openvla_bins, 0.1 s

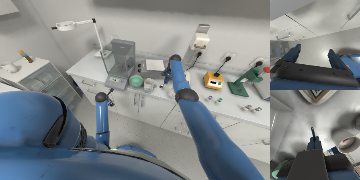R 279 -69 809, -2 64 76, 68 57 -46, 6. L -235 100 818, -5 22 97, 73 67 -11, 94. Camera 1531, 0 -62 -78

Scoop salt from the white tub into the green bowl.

128 123 121 128 128 128 0 128 123 122 128 128 128 255
